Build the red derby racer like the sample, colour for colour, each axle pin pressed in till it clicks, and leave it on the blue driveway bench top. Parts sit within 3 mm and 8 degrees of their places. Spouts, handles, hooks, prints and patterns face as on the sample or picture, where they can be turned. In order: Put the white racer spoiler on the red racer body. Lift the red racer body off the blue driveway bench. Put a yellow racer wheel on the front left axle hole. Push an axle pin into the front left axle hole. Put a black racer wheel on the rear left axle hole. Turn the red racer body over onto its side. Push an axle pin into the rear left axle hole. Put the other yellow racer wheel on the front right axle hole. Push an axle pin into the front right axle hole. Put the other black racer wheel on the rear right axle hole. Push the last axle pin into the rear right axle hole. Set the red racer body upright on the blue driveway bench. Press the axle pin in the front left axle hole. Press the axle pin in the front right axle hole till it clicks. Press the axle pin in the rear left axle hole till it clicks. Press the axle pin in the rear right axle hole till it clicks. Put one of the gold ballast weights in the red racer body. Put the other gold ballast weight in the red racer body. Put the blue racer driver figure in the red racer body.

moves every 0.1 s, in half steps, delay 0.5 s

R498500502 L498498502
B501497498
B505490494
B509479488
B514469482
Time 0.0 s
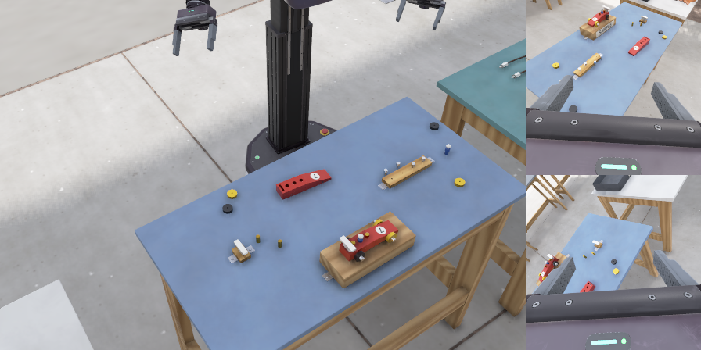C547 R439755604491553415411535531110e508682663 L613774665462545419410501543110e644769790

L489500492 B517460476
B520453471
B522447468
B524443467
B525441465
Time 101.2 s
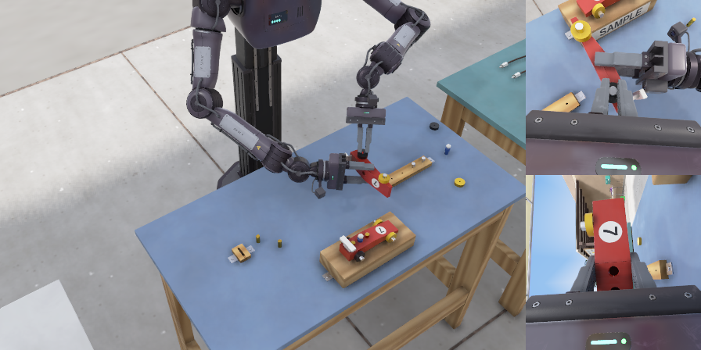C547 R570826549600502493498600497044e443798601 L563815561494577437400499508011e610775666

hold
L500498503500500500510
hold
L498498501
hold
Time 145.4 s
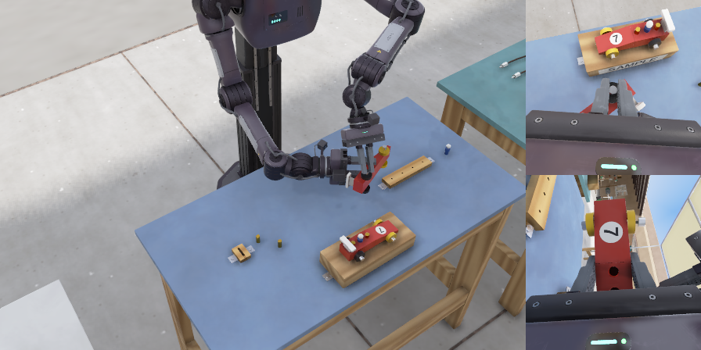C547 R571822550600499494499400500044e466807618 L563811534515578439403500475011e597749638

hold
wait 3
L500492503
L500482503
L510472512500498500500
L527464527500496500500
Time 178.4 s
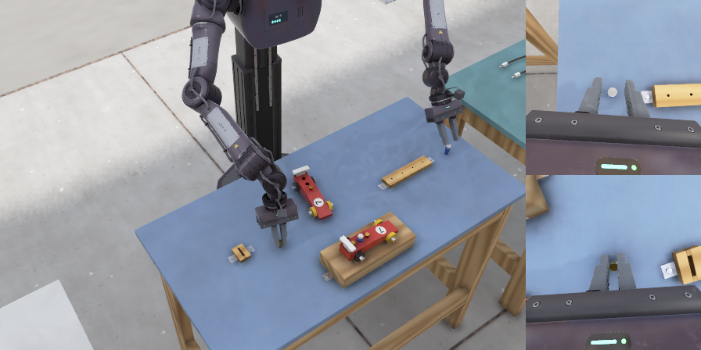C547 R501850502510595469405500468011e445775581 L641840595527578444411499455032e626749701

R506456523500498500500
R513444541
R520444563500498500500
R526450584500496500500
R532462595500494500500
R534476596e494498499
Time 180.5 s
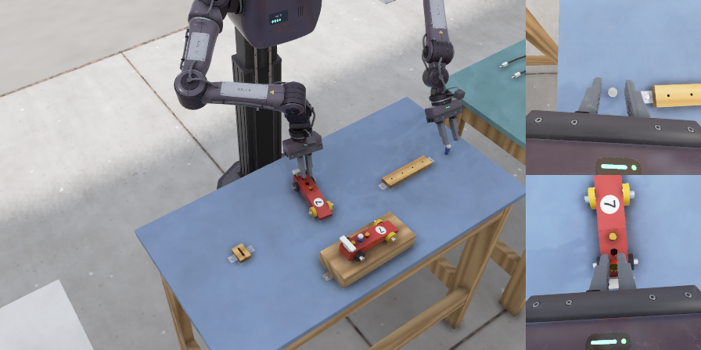C547 R522839559513594470409500459011e439767578 L641840595527578444411499455032e626749701

R497498500
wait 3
R493500508
R488502514501500502500e499490496
R490504510e499486493
R495506504e502492496
R497510503e502492496
R498510501e502492496
R498510501e505492496
R498512501e503496497
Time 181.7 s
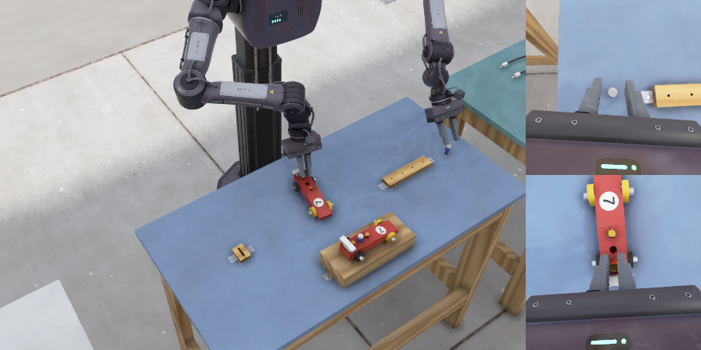C547 R521839560512595470409499459011e438766578 L641840595527578444411499455032e626749701

R497512503e502498499
R497510503
R497504500
hold
hold
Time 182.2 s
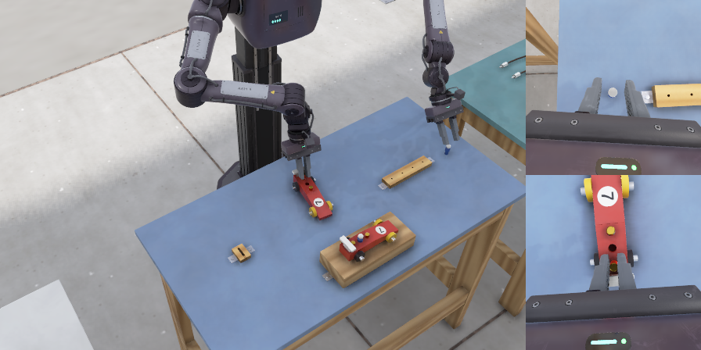C547 R521842560512595470409499459011e439764577 L641840595527578444411499455032e626749701

L497504500
L497514500502500499500
L496522501
L498524501
L498522501
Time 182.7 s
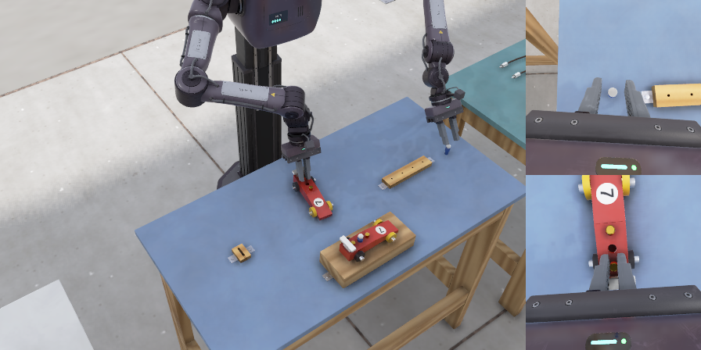C547 R520844560512595470409499459011e439764577 L641840595527578444411499455032e626749701

L496516501
L497508503
hold
hold
L498496501500500500494
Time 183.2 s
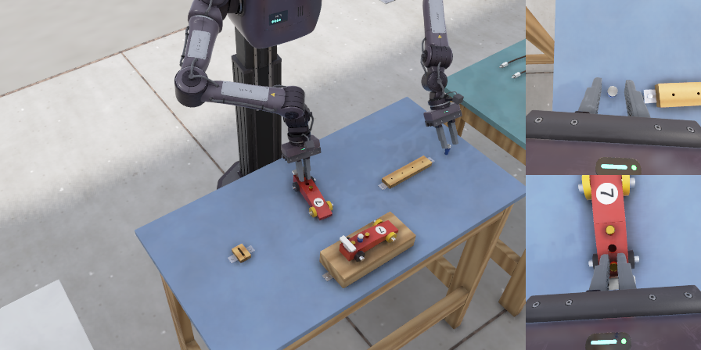C547 R520844560512595470409499459011e439764577 L641846595528578445411500455032e626751698

hold
hold
hold
hold
L496498501500500500494
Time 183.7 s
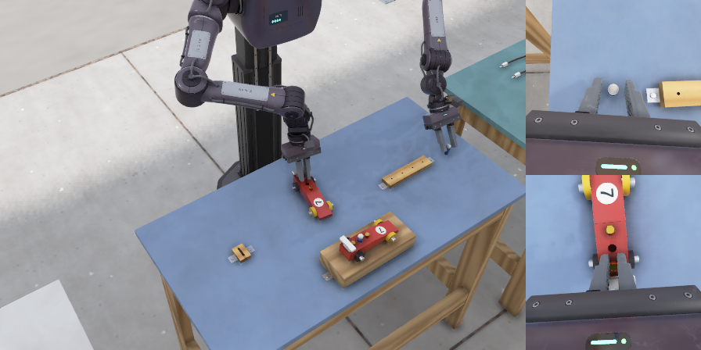C547 R520844560512595470409499459011e439764577 L641848595528578444411500455032e626751698

hold
L498498501500500500494
L498498501
L498498501500500500495
hold
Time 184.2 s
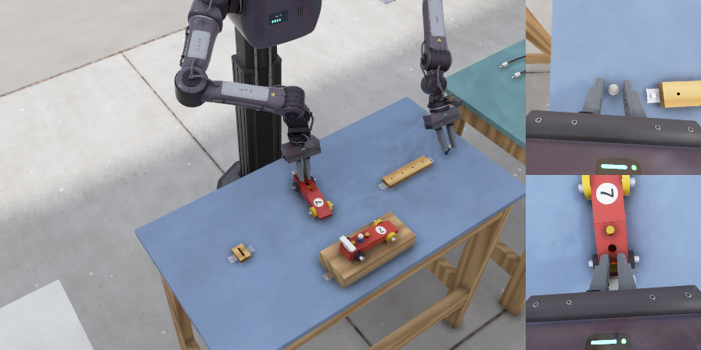C547 R520844560512595470409499459011e439764577 L641848595528578444411500455020e626751698

L496498501500500500495
L496498501500500500504
hold
L498498501
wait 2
R498500501502500499510
hold
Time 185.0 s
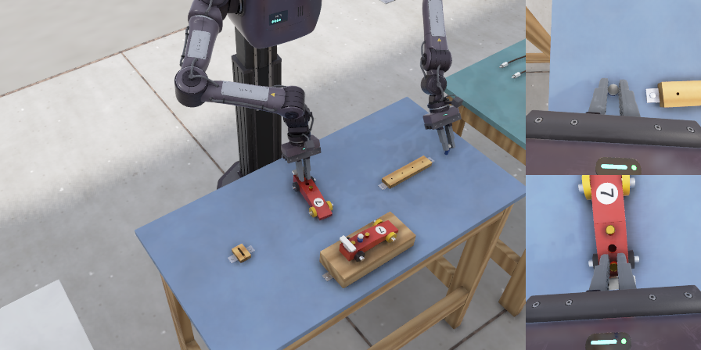C547 R520844560512595470409499459011e439764577 L641848595527579445411499455015e626751698

hold
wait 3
R497492503 L494492499
R496482501 L489484499499502498500
R488470492497498500500 L477470493499504498500
R471458480495498497500 L456456487500504500500
